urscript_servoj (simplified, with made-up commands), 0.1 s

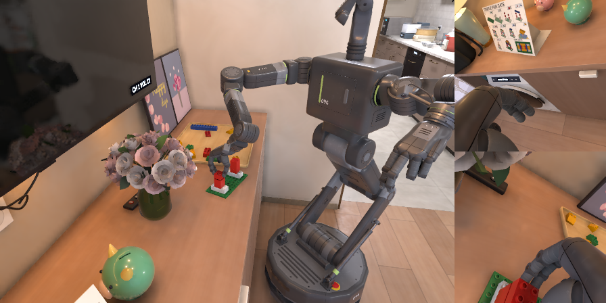R joints 89 21 -109 91 -119 98 -41, 502 -151 89, 1 -1 -100, 42 -91 1, 25, tips 15 26 124, 23 66 126, 6 67 125, -10 43 56, -22 42 51. L joints 57 103 -38 124 90 -67 28, 360 420 327, 0 0 -100, -100 0 0, 77, tips 15 0 124, 24 -93 126, 6 -93 125, -10 -40 66, -21 -39 60. Torso joints 296. Base. Camera 983 671 692, -47 -75 -47, -84 54 0
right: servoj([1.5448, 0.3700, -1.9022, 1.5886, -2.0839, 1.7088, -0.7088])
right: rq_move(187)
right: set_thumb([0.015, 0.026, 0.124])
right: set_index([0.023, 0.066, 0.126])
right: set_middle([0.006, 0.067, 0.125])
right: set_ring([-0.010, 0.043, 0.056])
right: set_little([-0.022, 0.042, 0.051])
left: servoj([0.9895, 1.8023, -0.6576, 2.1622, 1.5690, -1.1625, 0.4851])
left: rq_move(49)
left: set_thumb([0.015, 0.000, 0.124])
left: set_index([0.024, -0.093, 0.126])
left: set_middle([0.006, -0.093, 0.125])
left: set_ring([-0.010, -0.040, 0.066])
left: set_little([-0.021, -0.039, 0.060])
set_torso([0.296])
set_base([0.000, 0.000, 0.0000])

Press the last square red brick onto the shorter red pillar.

right: servoj([1.5431, 0.3615, -1.9015, 1.5760, -2.0828, 1.7072, -0.7123])
right: rq_move(227)
right: set_thumb([0.019, 0.060, 0.110])
right: set_index([0.021, 0.046, 0.119])
right: set_middle([0.005, 0.051, 0.119])
right: set_little([-0.021, 0.042, 0.051])
left: rq_move(50)
left: set_ring([-0.010, -0.040, 0.065])
left: set_little([-0.021, -0.040, 0.059])
set_base([0.000, 0.000, 0.0003])
